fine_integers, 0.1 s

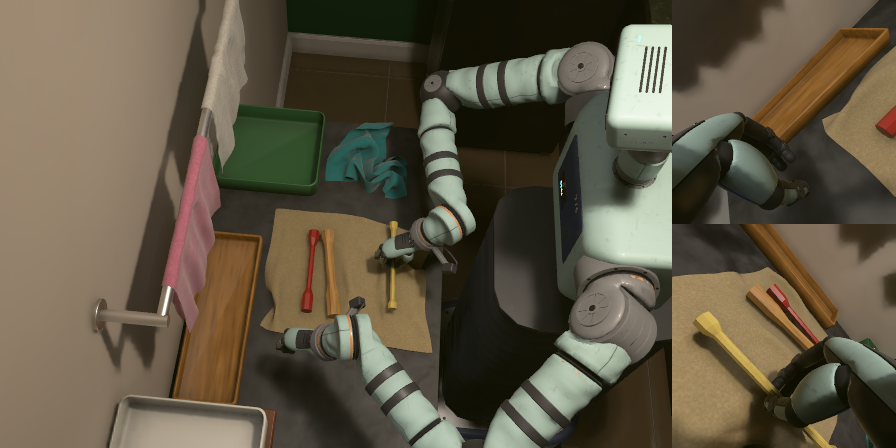R 358 7 40, 0 0 -100, 100 7 0, 5, tips 13 31 103, 17 49 105, 4 49 104. L 526 222 93, -1 -8 -100, -100 5 0, 21, tips 13 -22 105, 17 -56 105, 3 -56 105. Base. Camera 439 671 1471, 3 -46 -89, -100 -9 2
35816,704,3992,-21392,-22980,30,541,1312,3137,10346,1705,4925,10455,364,4950,10441,52647,22195,9326,21254,-22273,884,2128,1265,-2224,10468,1737,-5594,10523,321,-5628,10546,0,0,0

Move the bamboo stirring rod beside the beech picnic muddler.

36505,834,4646,-21396,-22982,32,21,1390,3865,10094,1686,4400,10273,372,4723,10358,52650,22207,9324,21251,-22271,887,2131,1277,-2201,10471,1734,-5590,10520,323,-5634,10543,-4,0,0
